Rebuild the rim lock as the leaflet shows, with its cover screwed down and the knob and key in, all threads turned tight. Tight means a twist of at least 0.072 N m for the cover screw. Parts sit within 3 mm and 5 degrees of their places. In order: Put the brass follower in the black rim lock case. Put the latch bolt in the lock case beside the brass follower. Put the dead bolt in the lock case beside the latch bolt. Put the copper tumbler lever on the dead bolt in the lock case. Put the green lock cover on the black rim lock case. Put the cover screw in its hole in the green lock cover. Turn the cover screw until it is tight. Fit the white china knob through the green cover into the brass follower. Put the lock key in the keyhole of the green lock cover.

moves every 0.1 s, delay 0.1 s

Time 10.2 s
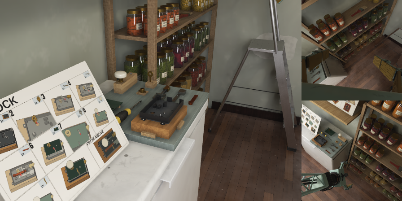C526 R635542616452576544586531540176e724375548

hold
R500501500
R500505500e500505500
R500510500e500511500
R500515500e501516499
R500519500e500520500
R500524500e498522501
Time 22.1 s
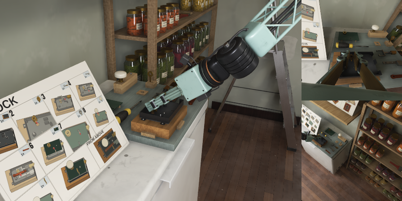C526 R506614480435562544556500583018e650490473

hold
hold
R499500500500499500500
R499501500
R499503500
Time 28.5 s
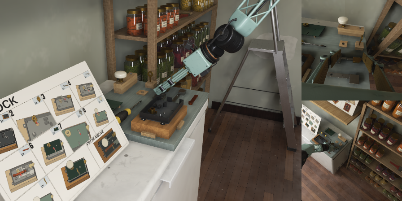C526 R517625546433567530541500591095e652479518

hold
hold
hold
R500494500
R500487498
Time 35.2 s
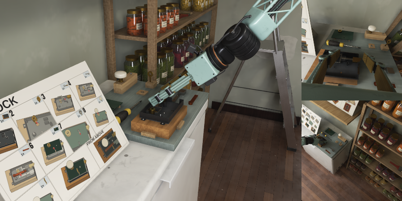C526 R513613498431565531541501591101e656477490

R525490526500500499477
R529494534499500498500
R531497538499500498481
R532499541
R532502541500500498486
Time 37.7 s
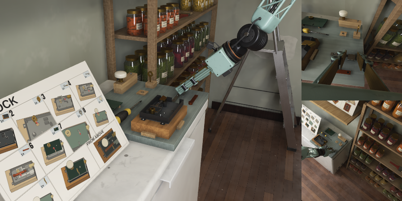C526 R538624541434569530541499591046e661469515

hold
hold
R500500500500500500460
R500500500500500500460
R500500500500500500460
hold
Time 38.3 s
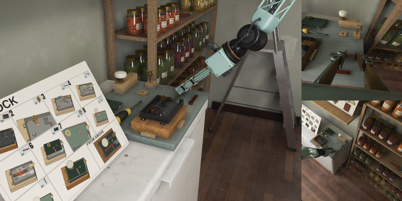C526 R538624541433568530541500591046e661469516

R500500500500500500464
hold
hold
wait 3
R500495500
R499488498
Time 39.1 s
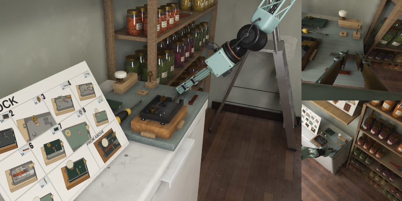C526 R538624541433568530541500591032e661469516

R498476492
R496469483
R493468470
R489471458
R487478451
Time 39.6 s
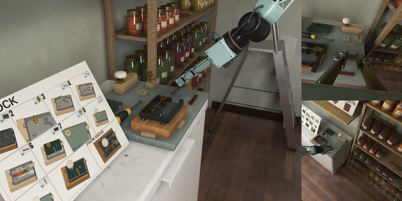C526 R536612534434569530541500591032e667463512

R486484448
R485491447
R486495448
R487502454
R490507462
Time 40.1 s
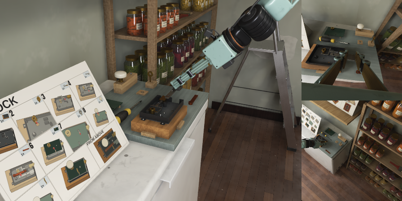C526 R529605507434569531542499591032e667464496

R493510477
R497510491
R499506499499499500500
R500501500
hold
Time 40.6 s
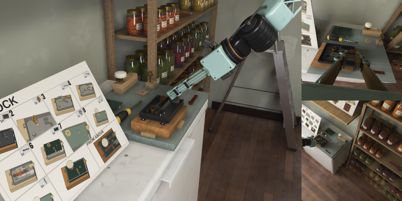C526 R526609496434568531541499591032e664468489

R500500500
hold
R500500500
R499502500499500500500
R499503500
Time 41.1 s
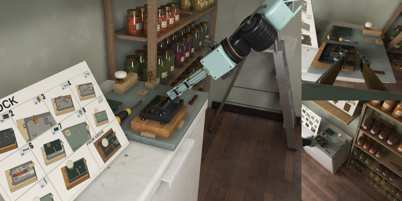C526 R526609496434569530541499591032e664468489

R500504500
R501504500
R500505500
R500506500
R500505500
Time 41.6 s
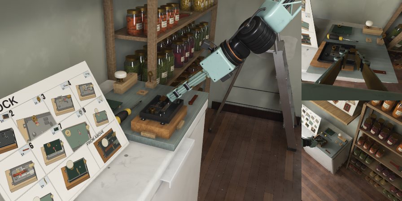C526 R526612496434569530541500591032e663469489

R500505500
R500505500
R500505500
R501504500
hold
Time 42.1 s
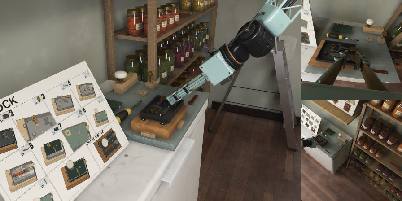C526 R526614496434569530541500591032e661471489

R500501500
hold
hold
R500500500
hold
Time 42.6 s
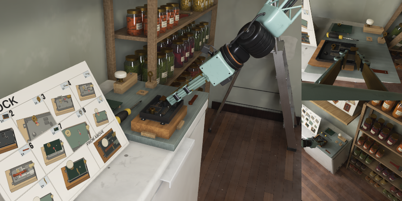C526 R526615496434569530541500591032e661471489

hold
hold
R500500500500500500510
R500500500500500500507
hold
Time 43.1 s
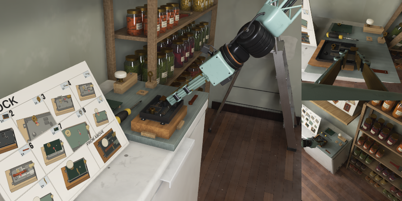C526 R526615496434569530541500591038e661471489

hold
hold
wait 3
R502496499
R504492499500499500500
R507489500500496499500
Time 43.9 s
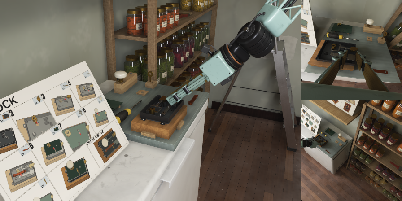C526 R526614496434569530541500591039e662471489

R508489504500492497500
R508490509500488496500
R509493513499484494500
R511497516499483494500
R511496519499482495500
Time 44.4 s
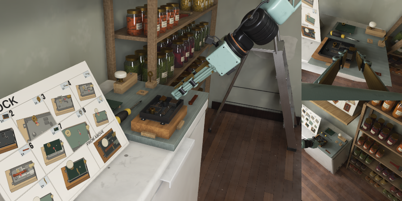C526 R530609499434572519525498597039e668463497

R513499520499482495500
R512500522499482495497
R512500522499482496500
R513502522498482496500
R514502523498482497500
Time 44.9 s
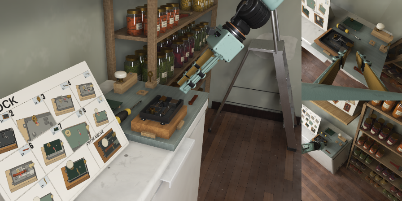C526 R536607509437578498493497600038e672458513

R513502524498482498500
R513502523498482498500
R512503523498482499500
R512503522498482500500
R511504522497482500500
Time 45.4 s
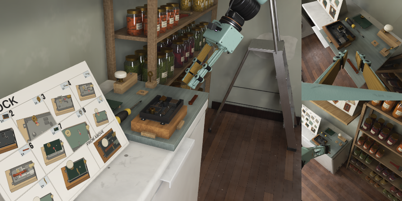C526 R543608521444579476460500592036e673458530

R510504521497482500500
R510504521497482501500
R509505519497482502500
R509505518497482502500
R508506516497482502500
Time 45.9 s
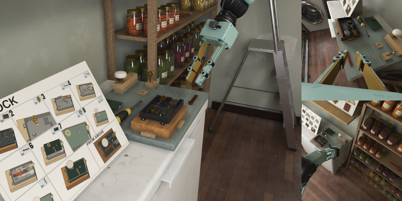C526 R549610532454577456433502574036e670463546

R507506514496483503500
R506507512496483504500
R504508509496483504500
R502507505497487503500
R501506502497491502500
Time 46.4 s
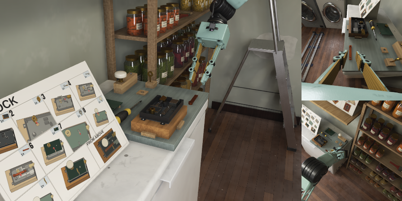C526 R553613539466572439412500548036e663474559

R501503500
hold
R500500499500500500500
hold
R500501500500500500496
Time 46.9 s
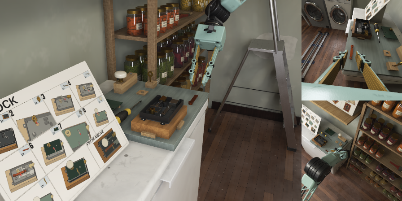C526 R553615540470570435409500541036e661478562

R499503498
R497507495500500500492
R495513491
R495518488500500500497
R495519488
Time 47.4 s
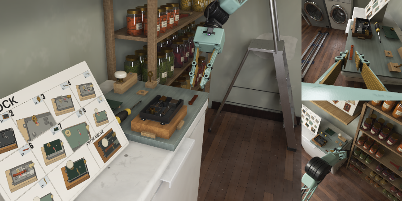C526 R552618538471570434409500541028e659480561

R496517489
R497512493
R498508495
R499504498
hold
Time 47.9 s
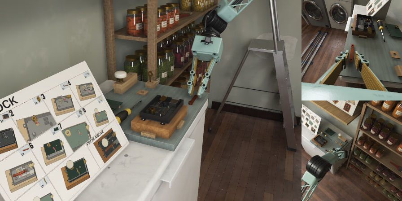C526 R550626533471569434409500541025e654485559

hold
R500500500500500499475
hold
R500500500500500500500
hold
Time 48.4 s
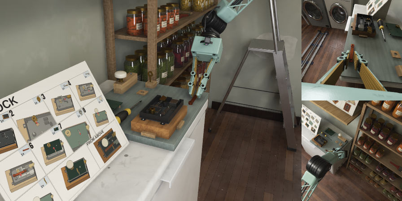C526 R550626533471570434409501541013e654485559

hold
hold
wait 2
R500494500
R499488498
R495478493
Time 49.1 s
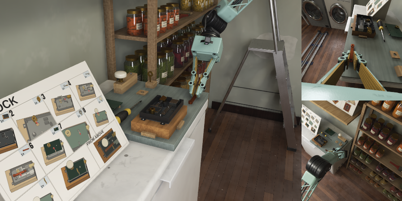C526 R550624532471570434409500541012e654485559

R489471485
R482469474
R475473464
R471480458
R470484456
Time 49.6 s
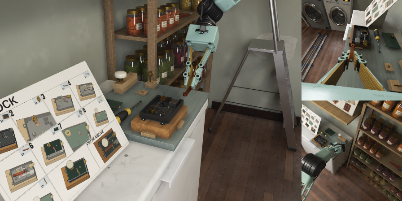C526 R541611520472571435408501540012e656480551

R469489456
R469492455
R469497455
R470501457
R475506465
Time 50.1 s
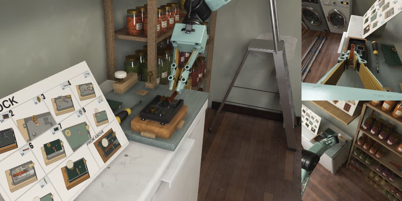C526 R524606496473571435408501540012e649485537

R482510475
R490512487
R497512496
R500508500
hold
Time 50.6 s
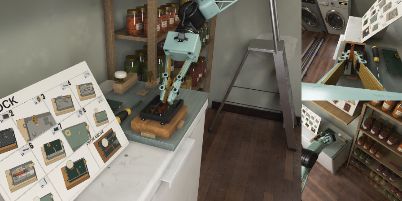C526 R518611487471570434409500541012e643491531

R500500500501500500500
hold
hold
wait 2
R501501499
R501503499
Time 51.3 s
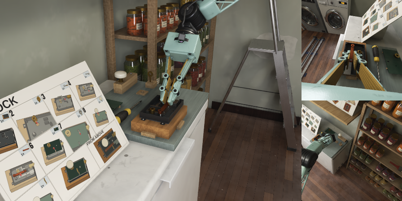C526 R518611487471570435409500541012e643491530

R500505499499501500500
R500506500
R500505500500500500500
R500505500
R500505500
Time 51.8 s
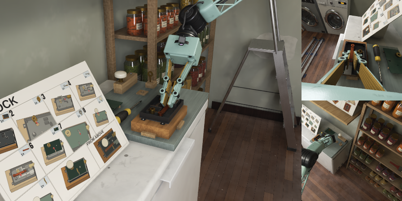C526 R518614486470570435409500541012e642492531

hold
hold
hold
R500501500500500500510
R500501500500500500506
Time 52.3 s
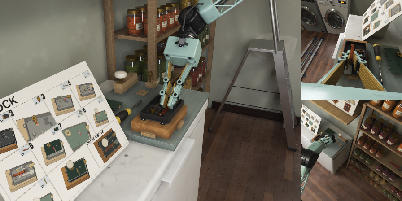C526 R518615486471570435409500541012e642493530

hold
hold
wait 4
R501495502
R501489504500501500500
R498486506500505501500
